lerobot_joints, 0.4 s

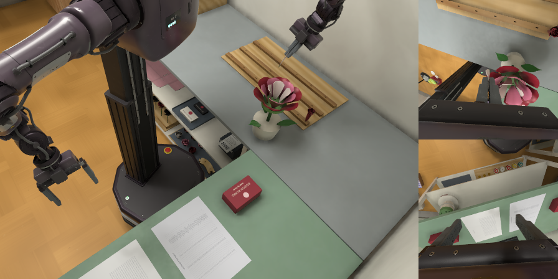R joints -44 102 -79 118 61 -10 105, 70 -449 959, 42 0 -91, 42 89 19, 110. L joints 110 64 -127 94 -83 26 13, 387 363 1095, -33 -19 -93, 93 -23 -29, 2. Torso joints 913. Base. Camera 569 -635 1822, -25 54 -81, 85 52 8
{"right_j1.pos": -44.4, "right_j2.pos": 102.4, "right_j3.pos": -79.5, "right_j4.pos": 118.5, "right_j5.pos": 60.5, "right_j6.pos": -10.3, "right_j7.pos": 104.7, "right_grip.pos": 100, "left_j1.pos": 110.3, "left_j2.pos": 63.6, "left_j3.pos": -127.4, "left_j4.pos": 94.0, "left_j5.pos": -83.2, "left_j6.pos": 26.1, "left_j7.pos": 13.4, "left_grip.pos": 2, "t1.pos": 913.5, "forward.pos": 0.0, "left.pos": 0.0, "turn_left.pos": 0.0}

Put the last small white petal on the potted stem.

{"right_j1.pos": -44.3, "right_j2.pos": 102.1, "right_j3.pos": -79.4, "right_j4.pos": 118.3, "right_j5.pos": 60.4, "right_j6.pos": -10.4, "right_j7.pos": 104.6, "right_grip.pos": 100, "left_j1.pos": 116.8, "left_j2.pos": 49.6, "left_j3.pos": -129.9, "left_j4.pos": 103.6, "left_j5.pos": -76.8, "left_j6.pos": 24.0, "left_j7.pos": 5.7, "left_grip.pos": 0, "t1.pos": 915.1, "forward.pos": 0.1, "left.pos": 0.0, "turn_left.pos": 0.0}
